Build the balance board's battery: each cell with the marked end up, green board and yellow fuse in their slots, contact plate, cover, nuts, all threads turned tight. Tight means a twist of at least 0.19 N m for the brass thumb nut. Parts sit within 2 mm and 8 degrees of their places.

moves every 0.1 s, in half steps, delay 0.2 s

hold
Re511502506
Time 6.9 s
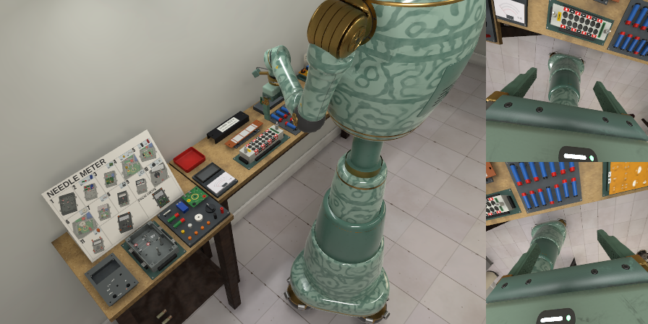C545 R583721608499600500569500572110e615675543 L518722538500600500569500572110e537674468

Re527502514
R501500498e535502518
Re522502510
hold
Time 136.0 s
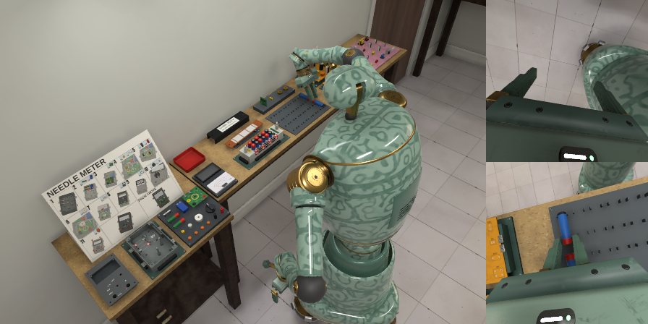C545 R569787637533587463429496429022e603720612 L518872433500600500570500571110e532765384

R501508498500500500500
R500502500
hold
hold
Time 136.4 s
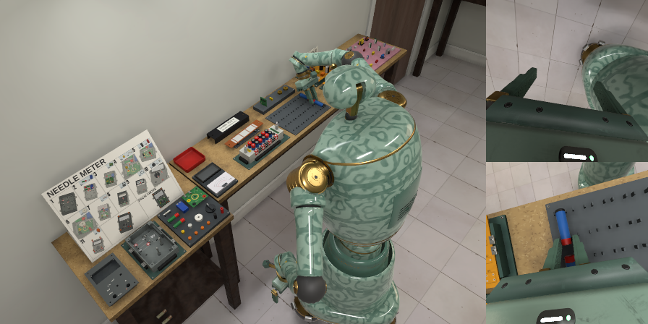C545 R569790637533587462429496430022e603721612 L518872433500600500570500571110e532765384

R500502500500500500494
hold
R500502500499500502494
hold
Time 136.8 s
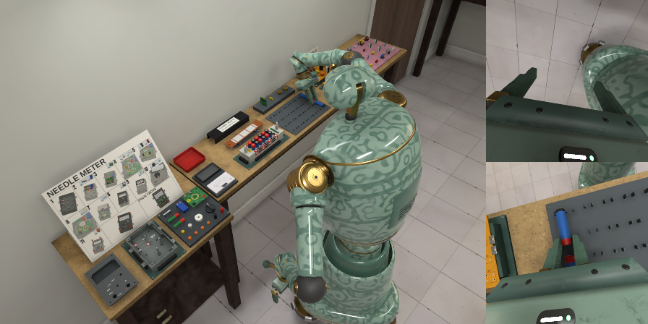C545 R569790637533586462429497430018e602721612 L518872433500600500570500571110e532765384

R498484499500500500494
R498454499
R491428492499494507500
R472420480498484522500
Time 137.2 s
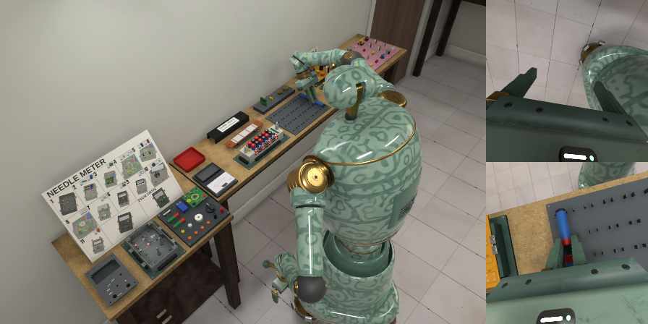C545 R569789637533586462429496430017e603721612 L518872433500600500570500571110e532765384

R455426466496476533500
R444438461497470542500
R438442456496466546500
R437442454496466546500
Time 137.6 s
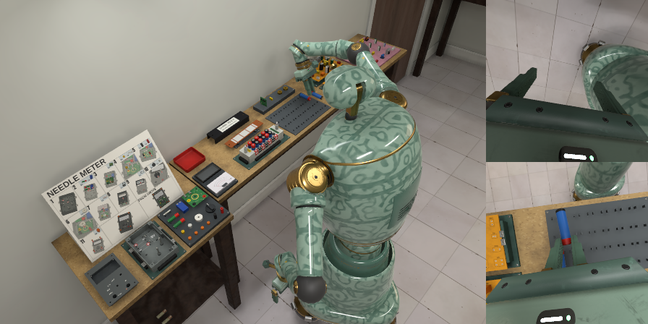C545 R563773633524590465438486423017e608711612 L518872433500600500570500571110e532765384

R437444454496466546500
R436450451496466546500
R440456450496468546500e514498501
R443462446496466546500
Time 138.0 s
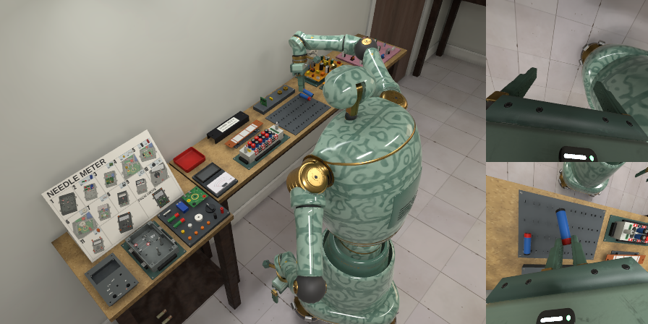C545 R548759622498594466473467410017e616707613 L518872433500600500570500571110e532765384

R447470442495466547500
R449478439495466547500
R450486437496466546500
R454494432498464547500
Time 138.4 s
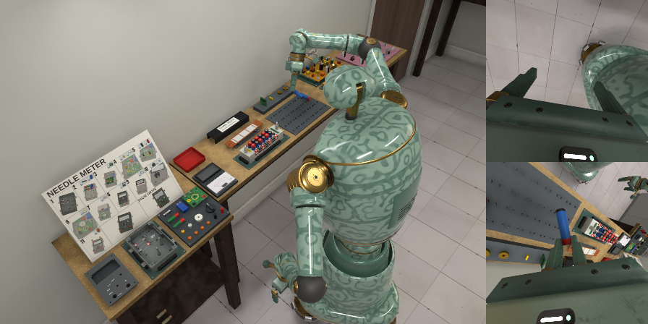C545 R538752611479590461505461408017e619709613 L518872433500600500570500571110e532765384

R457500429497464549500
R458500431495466547500
R460502429494466546500
R460502429496466546500
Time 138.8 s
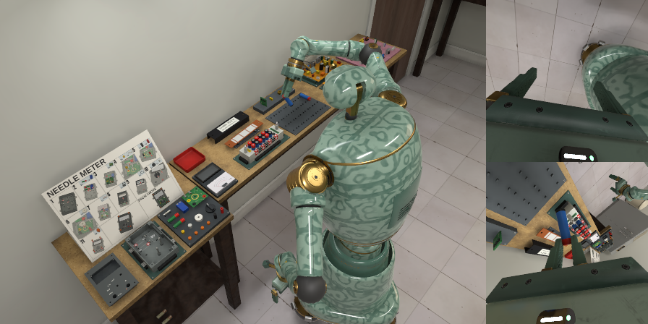C545 R527749595459576450546470417017e620718614 L518872433500600500570500571110e532765384

R461502427496466546500
R462502429496464546500
R469514439496470540500
R482538462497482526500e485540496
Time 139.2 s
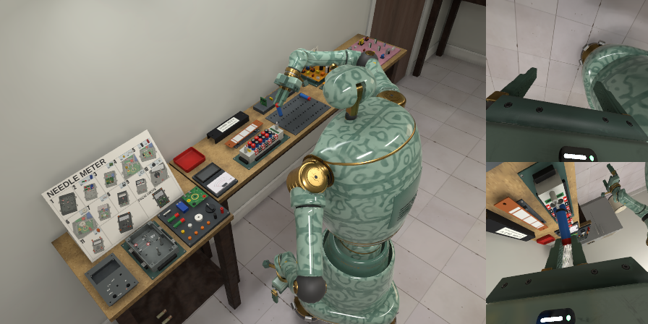C545 R520749581451561438570486430017e618725614 L518872433500600500570500571110e532765384

R492540481498492512500
R498522493499496504500
hold
hold
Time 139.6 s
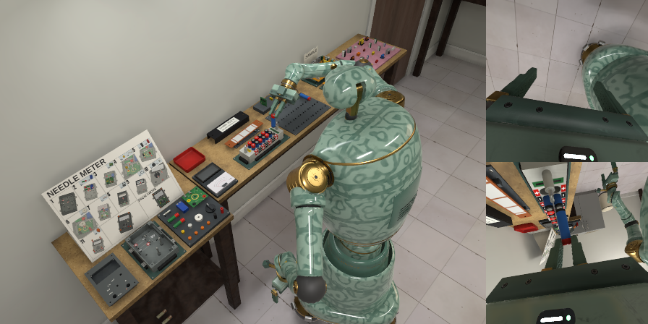C545 R515755572450549429582500442017e615734614 L518872433500600500570500571110e532765384

hold
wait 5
R501522498501502498500
R500544497
R500546497
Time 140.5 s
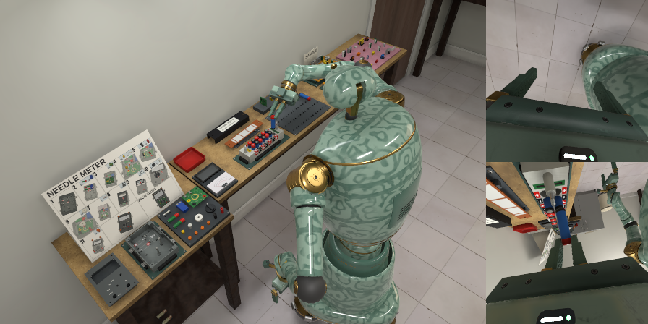C545 R515758572450549429582501442017e614735613 L518872433500600500570500571110e532765384

R501536498
R501520498
hold
hold
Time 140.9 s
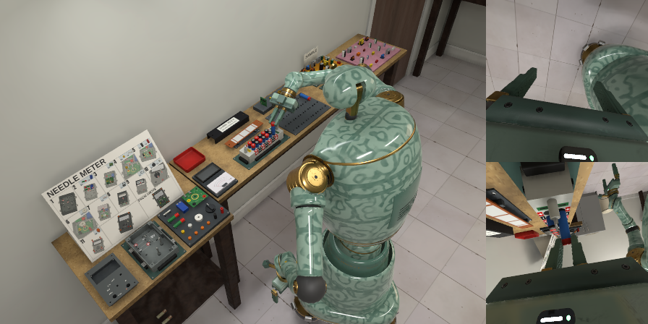C545 R515766572450550429582501442017e615738613 L518872433500600500570500571110e532765384

hold
R501520498
R503540500
R503538500
R501526498
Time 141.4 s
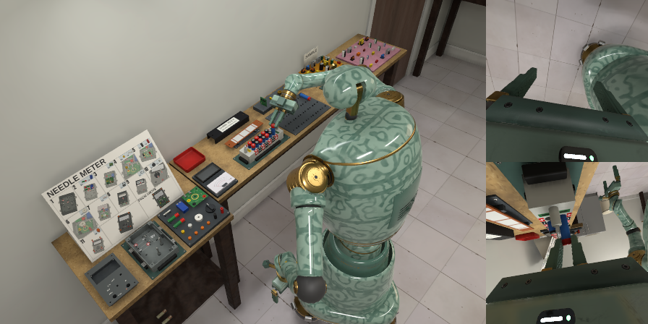C545 R515769572449550430581501442017e615739613 L518872433500600500570500571110e532765384

R501514498
hold
hold
hold
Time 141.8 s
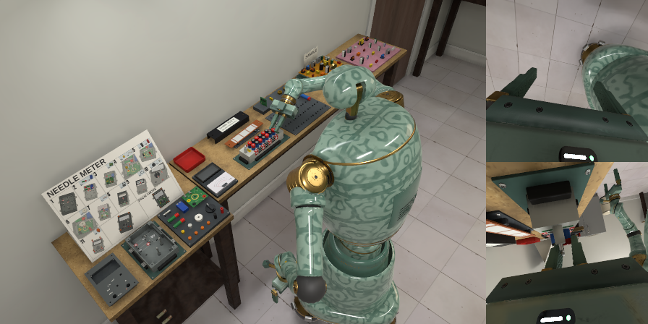C545 R515774572449550430581501442017e615743612 L518872433500600500570500571110e532765384

R501498498500500500510
R501498498500500500505
hold
hold
R502480501
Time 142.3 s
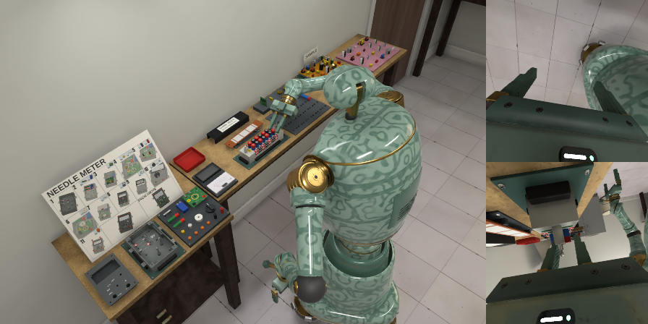C545 R515774572449550430581501442022e615743612 L518872433500600500570500571110e532765384

R502448501502500501500
R513440516512492502500
R533458539530480501500
R546480555540474501500
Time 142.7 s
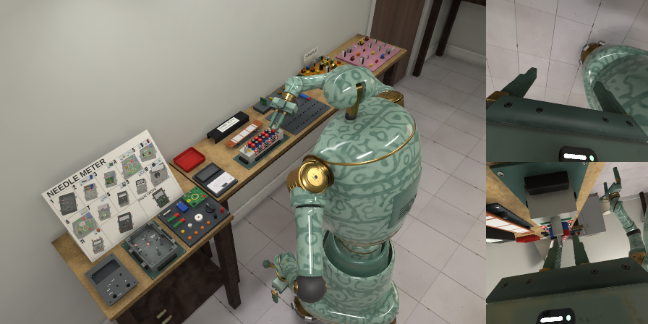C545 R515769572449550430581501442022e615740613 L518872433500600500570500571110e532765384

R551496561544470502500
R551504564547468502500e515450504
R551504564547470502500
R553504565547470502500
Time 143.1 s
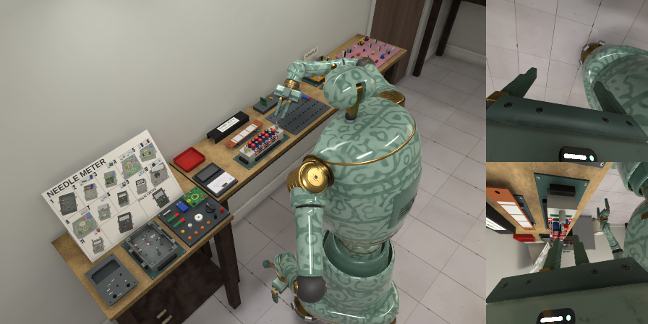C545 R523763582459567438590517460022e618730614 L518872433500600500570500571110e532765384

R553506565547468502500
R550508566547468502500
R550510569548468500500
R552512570548468500500
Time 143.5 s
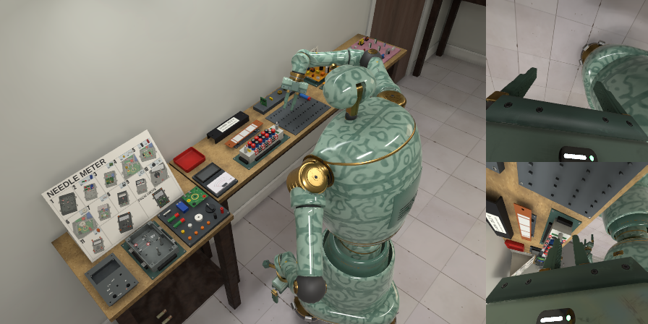C545 R535765598470586460595530493022e624720614 L518872433500600500570500571110e532765384

R552516570547470502500
R550520571547470502500
R550522571547470502500
R549522570547470502500
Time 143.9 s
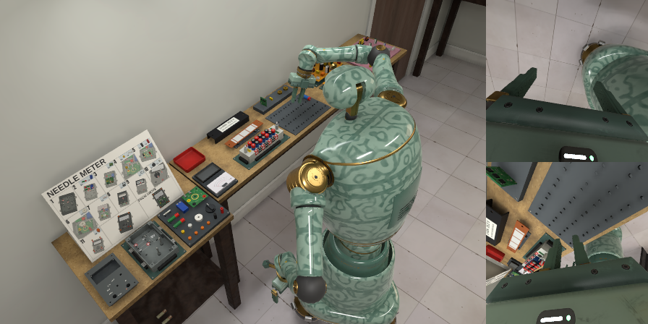C545 R544767612474595483593530521022e631717614 L518872433500600500570500571110e532765384

R549524570547470502500
R549524570546470504500
R547522569546470504500
R542528559540474501500
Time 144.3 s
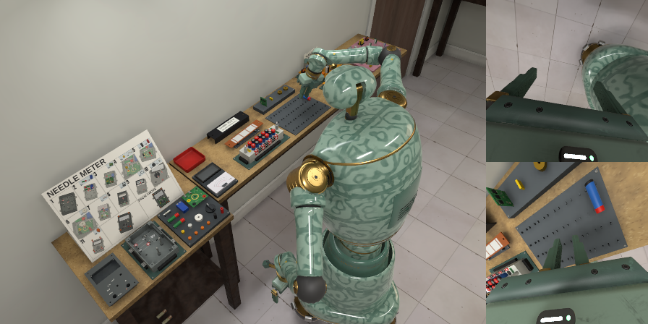C545 R556773630471594515582517554022e645719611 L518872433500600500570500571110e532765384

R533538545530480501500
R520538526520488501500
R507522511
R502508501
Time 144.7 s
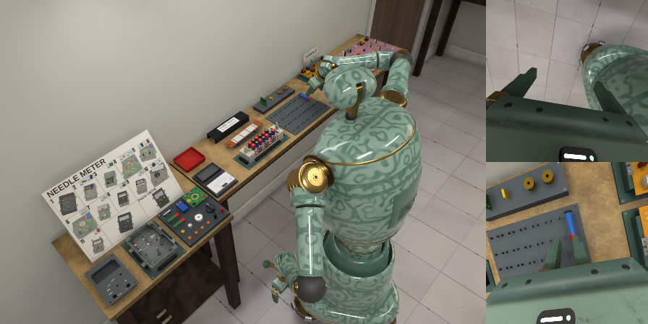C545 R564781642465587534571502570022e653723608 L518872433500600500570500571110e532765384

R501502498500500500500
hold
R500498500
R500498500
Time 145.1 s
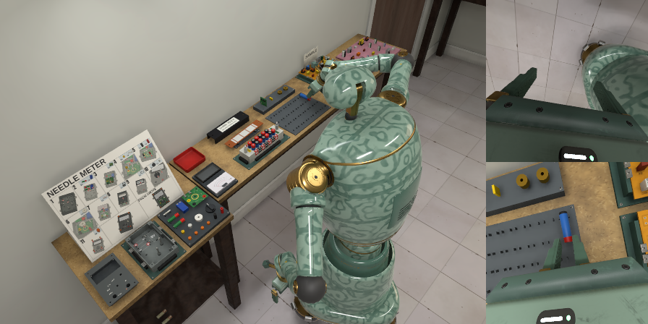C545 R564783643464586535570500571022e654724607 L518872433500600500570500571110e532765384

R500508500
R500526500
R500532500
R501526498
R501514498
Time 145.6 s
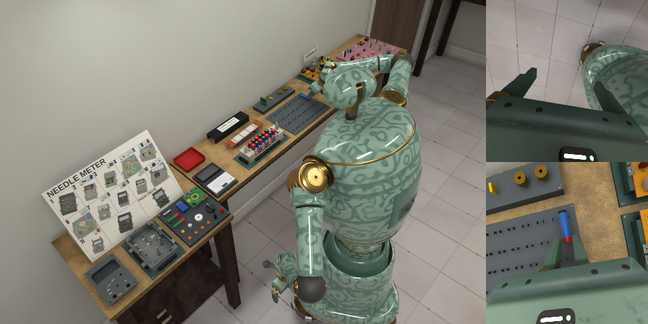C545 R564786643464586535571500571022e653725608 L518872433500600500570500571110e532765384

hold
hold
R500500500
hold
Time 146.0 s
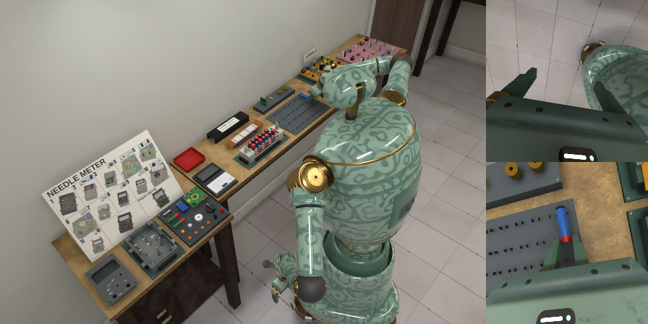C545 R564789643464586535571500571022e653725608 L518872433500600500570500571110e532765384

R500500500500500500494
hold
R500500500500500500494
hold
R500482500e500486500
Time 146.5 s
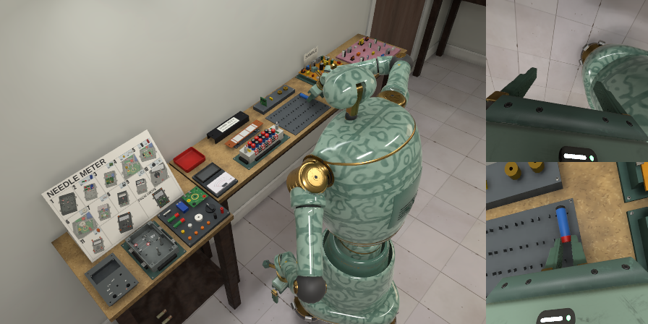C545 R564789643464586535571500571017e653725608 L518872433500600500570500571110e532765384

R500450500
R490426490491504498500
R474420469478510492500
R457420448464516487500
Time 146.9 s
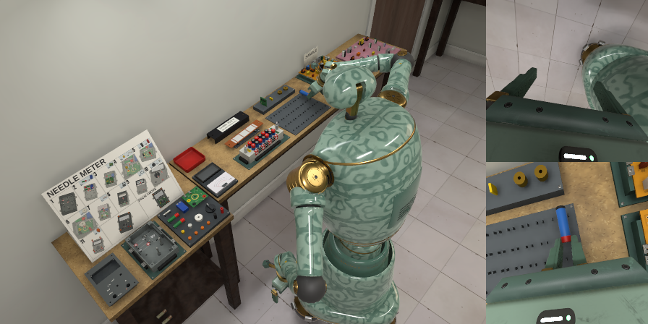C545 R564782643464587535571501571017e653723608 L518872433500600500570500571110e532765384

R445426431456520485500
R439430423450522483500
R437434421448522481500
R437442421450522483500
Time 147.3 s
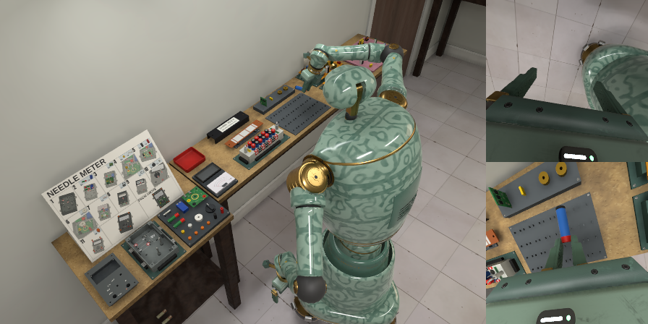C545 R553764628478597508581513557017e636713612 L518872433500600500570500571110e532765384

R437450421450524483500
R437460421448524484500
R437470421448522484500
R437480421448522484500
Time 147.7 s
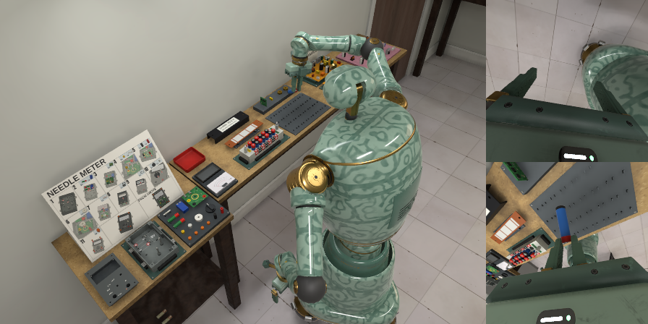C545 R540753611491596473591519536017e616708613 L518872433500600500570500571110e532765384

R436490423451522484500
R436496423451524484500
R436498423450524483500
R435498425450522486500
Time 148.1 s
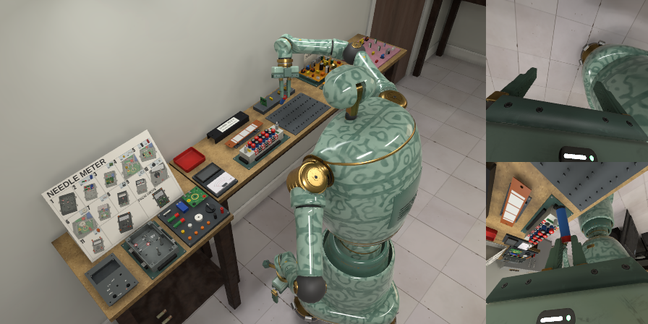C545 R526750593496580440598515513017e599713610 L518872433500600500570500571110e532765384

R435500425450524486500
R445512438457520486500
R466536460472514493500
R484540482487508497500
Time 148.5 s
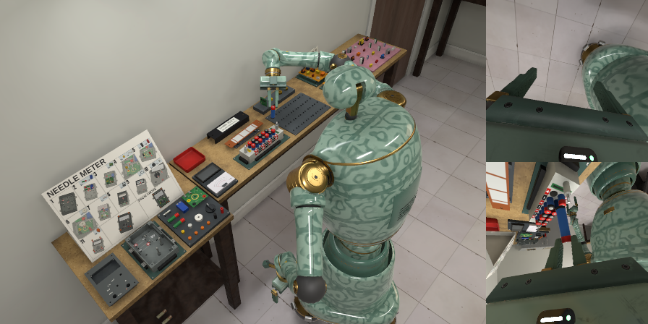C545 R513751578494554416600503494017e587724607 L518872433500600500570500571110e532765384

R497522495
hold
hold
hold
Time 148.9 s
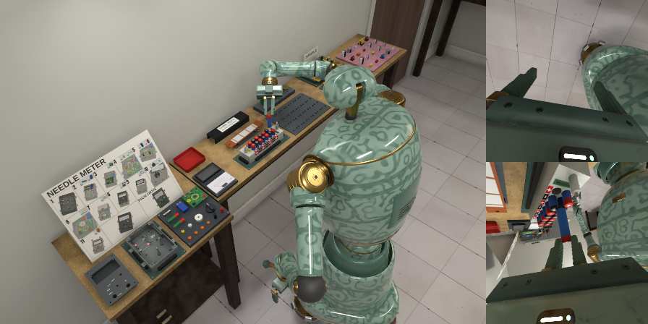C545 R511756575491549413600501491017e586729606 L518872433500600500570500571110e532765384

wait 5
R501520498499498502500e501504498
R503538497499498504500
R501542498
R503532500
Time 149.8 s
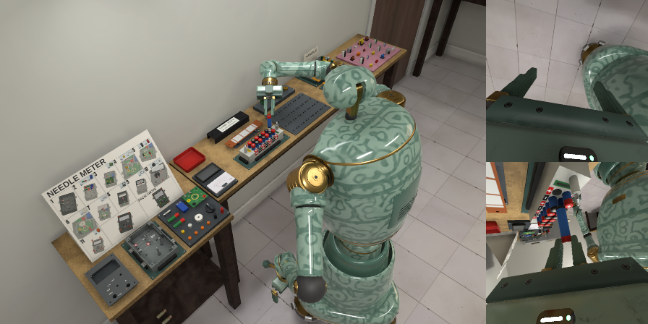C545 R511758575492549413600502491017e586729606 L518872433500600500570500571110e532765384

R501518498
hold
R500500500
hold
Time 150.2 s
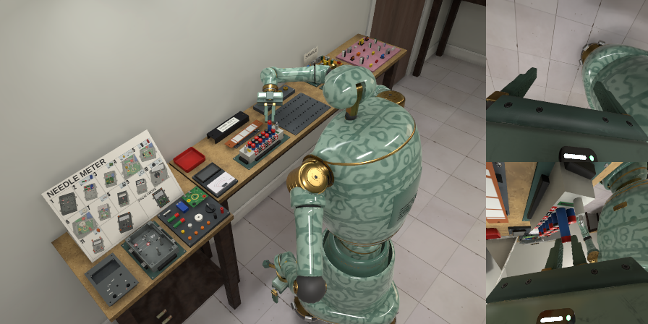C545 R511765575491549413600503492017e586733606 L518872433500600500570500571110e532765384

R501502498
R501520498
R503538500
R501538498
R501524498
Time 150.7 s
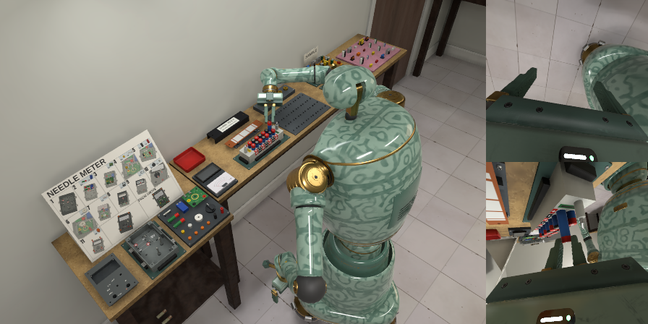C545 R511768575491549413600503492017e586735605 L518872433500600500570500571110e532765384

R501512498
hold
hold
hold
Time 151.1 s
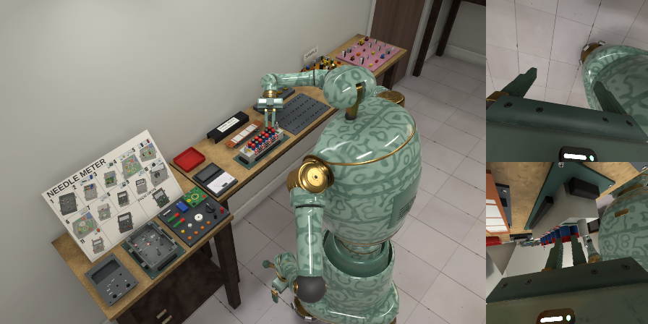C545 R511773575491549413600503491017e586737605 L518872433500600500570500571110e532765384

R501498498500500500510
R501498498500500500505
hold
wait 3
R502480501
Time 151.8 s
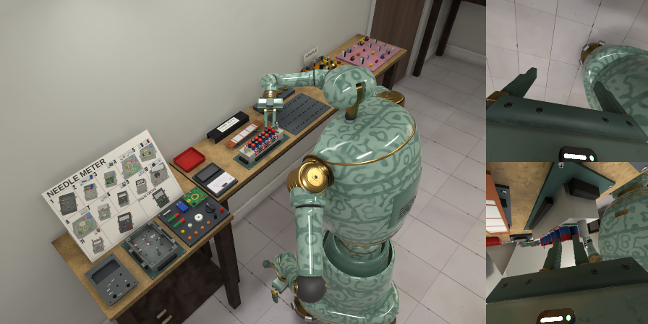C545 R511773575491549413600503491022e586737605 L518872433500600500570500571110e532765384

R505446504501502498500
R520438513513510493500
R546462526530520485500
R564486539539526480500
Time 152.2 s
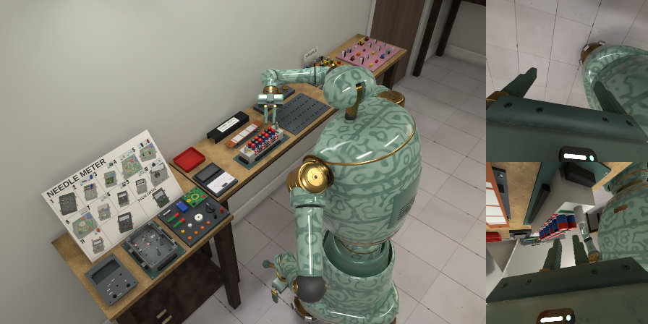C545 R512766576490550414599502490022e587734606 L518872433500600500570500571110e532765384

R572498545544528477500
R572502545544528477500
R572502545544530477500
R572502545544530477500
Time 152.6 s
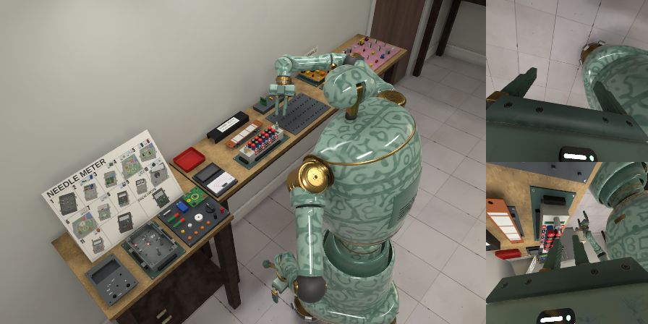C545 R526763584485575436595494470022e604724613 L518872433500600500570500571110e532765384

R573502546544528477500
R575500545543528475500
R575498545543528475500e542458493
R570496544542526477500e533458491
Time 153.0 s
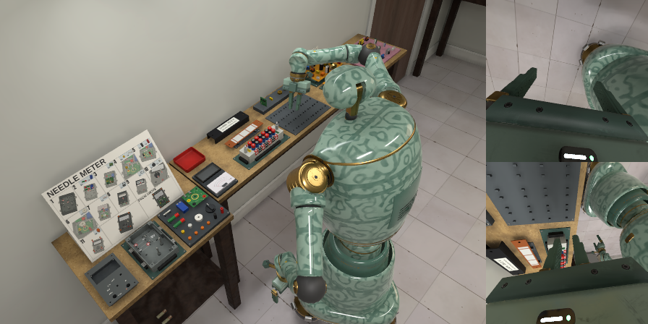C545 R543764596489595472583494444022e622713614 L518872433500600500570500571110e532765384

R561496536536524480500
R542498524524516486500
hold
R503498503503502497500
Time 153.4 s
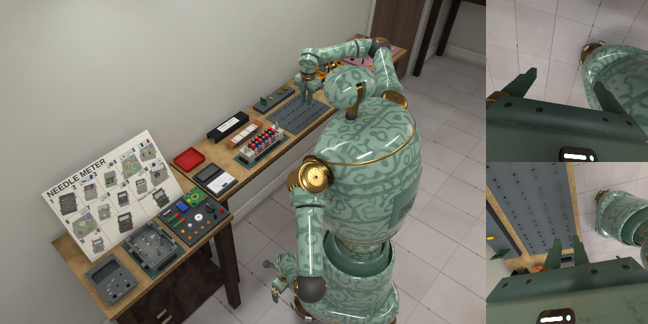C545 R556764604498600499571500430022e628707612 L518872433500600500570500571110e532765384

R500500500
hold
B501501500
B505502500
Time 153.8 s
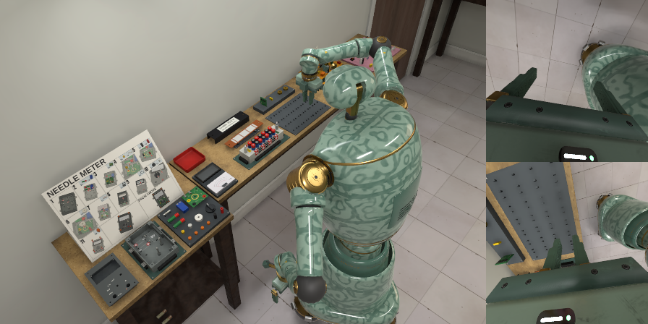C545 R556764604500600500571500429022e628706612 L518872433500600500570500571110e532765384

B511505500
B516507501
B521509501
B524511501
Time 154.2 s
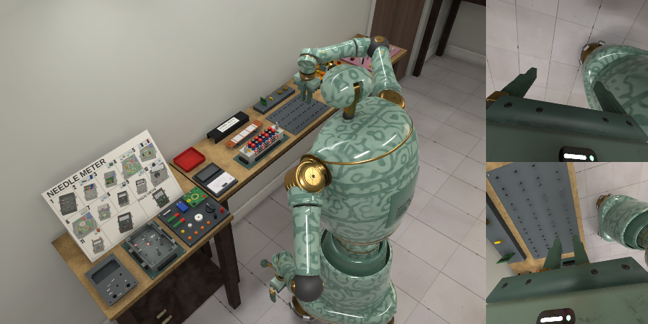C545 R553764605499600500571500429022e626706613 L515872434500600500570500571110e530765385

B526513501
B528513501
B529513501
B527512501
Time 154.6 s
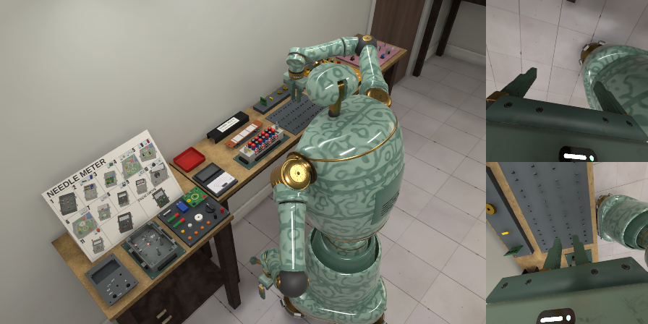C545 R540764609500600500571500430022e611706618 L502872438500600500570500571110e516765390

B524511501
B520509500
B516507500
B512505500
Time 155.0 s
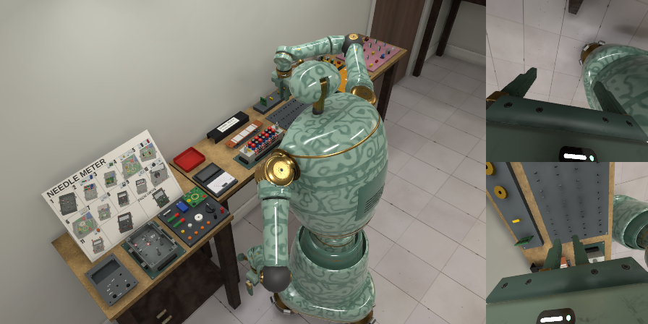C545 R528764614500600500571500430022e600706622 L491872442500600500570500571110e506765394

hold
hold
hold
hold
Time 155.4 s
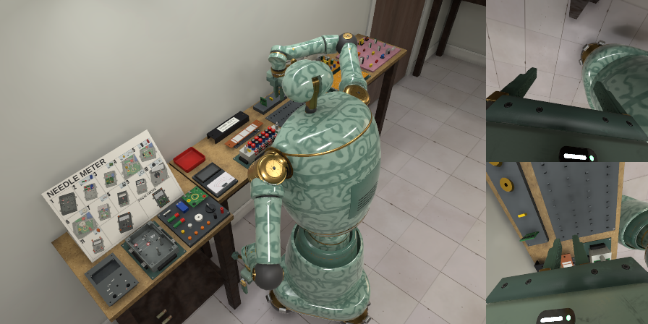C545 R525764615500600500571500430022e597706624 L488872444500600500570500571110e502765395

hold
hold
hold
R481500521500500500528
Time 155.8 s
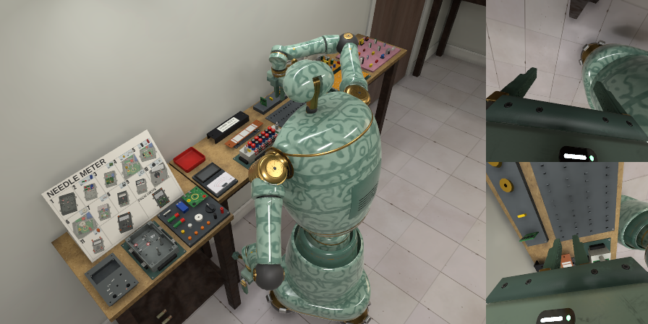C545 R525764615500600500571500430022e597706624 L488872443500600500570500571110e503765395

R456500545
R441500560
R435502568
R439516564
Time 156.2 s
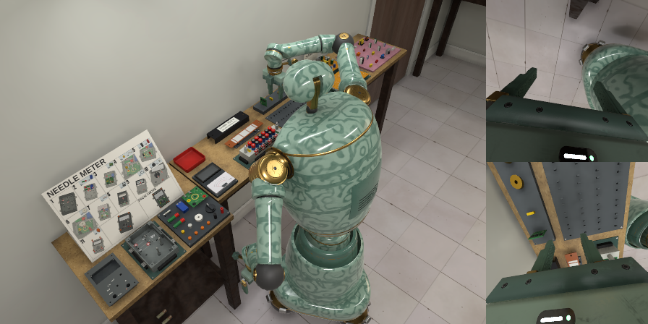C545 R519764621500600499571500430050e593706624 L488872443500600500570500571110e503765395

R451532551503500500500
R473542530
R488544511
R499530502
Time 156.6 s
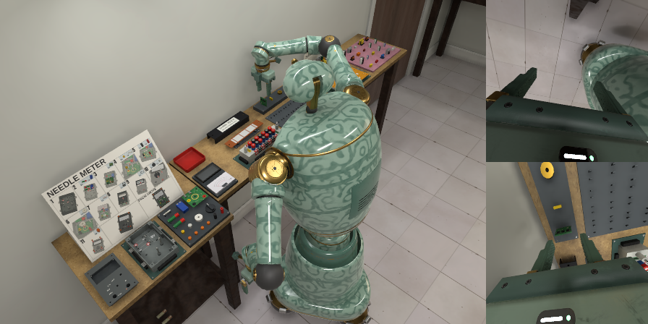C545 R506770634501600500571499430050e577709623 L488872443500600500570500571110e503765395

hold
hold
hold
hold
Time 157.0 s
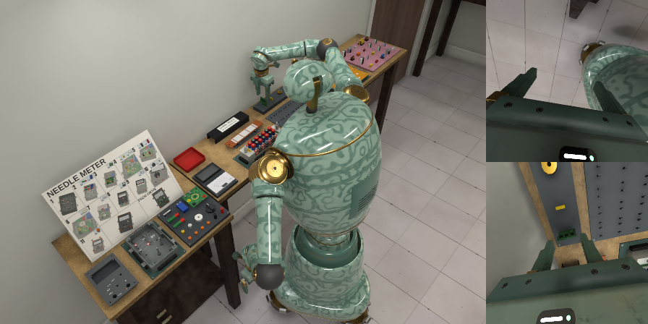C545 R506774634500600500571500430050e577711624 L488872443500600500570500571110e503765395

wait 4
R502514501
R502526501499498502500
R502530501
R501526498
R501514498
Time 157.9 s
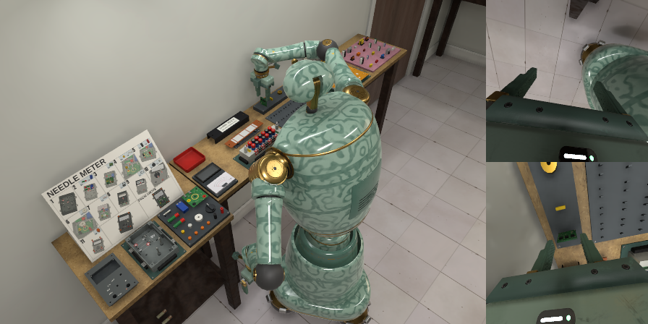C545 R506777634500600500571500430050e577713624 L488872443500600500570500571110e503765395

hold
hold
hold
R500500500500500500495
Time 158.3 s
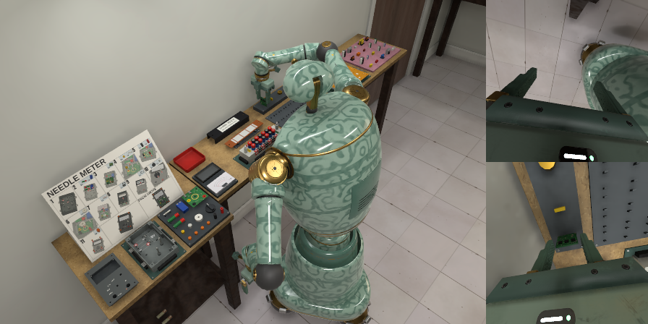C545 R506780634499600500572500430050e577715624 L488872443500600500570500571110e503765395

hold
R500498500500500500495
hold
R501498498500500500495
hold
